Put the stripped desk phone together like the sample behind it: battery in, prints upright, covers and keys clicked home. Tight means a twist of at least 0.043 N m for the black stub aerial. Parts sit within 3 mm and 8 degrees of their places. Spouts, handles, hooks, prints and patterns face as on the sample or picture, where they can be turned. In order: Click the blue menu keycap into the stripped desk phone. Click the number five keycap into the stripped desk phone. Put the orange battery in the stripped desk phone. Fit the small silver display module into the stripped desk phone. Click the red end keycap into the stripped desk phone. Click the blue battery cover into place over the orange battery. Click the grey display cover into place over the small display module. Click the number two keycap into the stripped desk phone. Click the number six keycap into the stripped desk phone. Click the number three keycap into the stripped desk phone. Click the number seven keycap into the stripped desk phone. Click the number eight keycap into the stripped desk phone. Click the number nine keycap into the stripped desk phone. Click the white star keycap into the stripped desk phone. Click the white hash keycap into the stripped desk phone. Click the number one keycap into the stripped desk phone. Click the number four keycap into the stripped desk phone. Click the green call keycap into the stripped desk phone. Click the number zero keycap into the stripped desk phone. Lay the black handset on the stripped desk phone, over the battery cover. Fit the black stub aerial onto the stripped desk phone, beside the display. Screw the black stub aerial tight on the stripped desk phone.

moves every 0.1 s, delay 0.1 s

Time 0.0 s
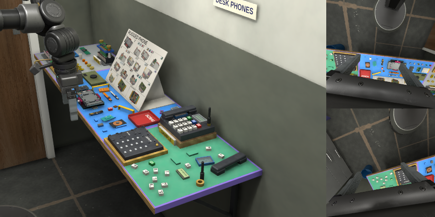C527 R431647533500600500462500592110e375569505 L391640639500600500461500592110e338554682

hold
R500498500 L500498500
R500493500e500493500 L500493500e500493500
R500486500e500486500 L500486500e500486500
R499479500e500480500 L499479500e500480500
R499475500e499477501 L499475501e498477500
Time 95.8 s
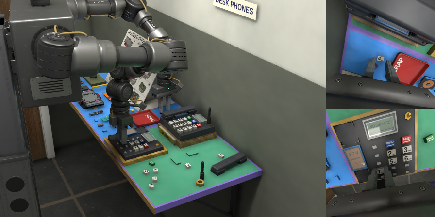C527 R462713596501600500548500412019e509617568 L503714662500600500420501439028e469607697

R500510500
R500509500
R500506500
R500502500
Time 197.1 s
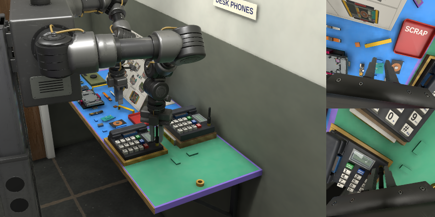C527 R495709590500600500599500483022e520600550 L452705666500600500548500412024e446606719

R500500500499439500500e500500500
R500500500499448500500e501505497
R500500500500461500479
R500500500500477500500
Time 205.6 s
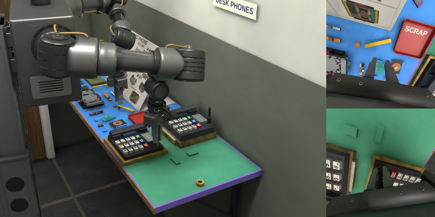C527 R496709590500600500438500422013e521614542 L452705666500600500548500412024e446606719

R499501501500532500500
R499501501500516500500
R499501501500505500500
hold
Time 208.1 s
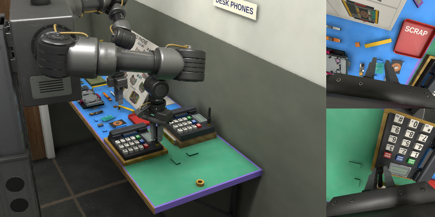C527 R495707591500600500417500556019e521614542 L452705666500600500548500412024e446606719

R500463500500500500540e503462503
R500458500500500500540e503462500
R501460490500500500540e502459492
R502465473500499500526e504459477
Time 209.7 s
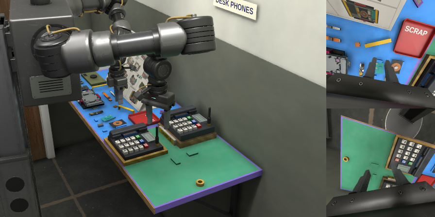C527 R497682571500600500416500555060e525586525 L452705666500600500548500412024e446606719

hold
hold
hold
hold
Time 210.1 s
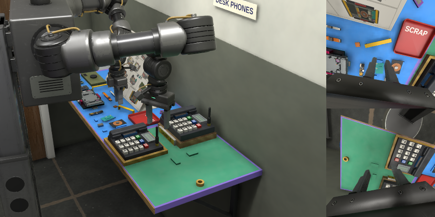C527 R497682572500600500416500555060e525586525 L452705666500600500548500412024e446606719

hold
hold
hold
hold
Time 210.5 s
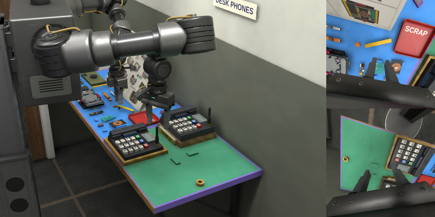C527 R497682572500600500416500555060e525586525 L452705666500600500548500412024e446606719

done
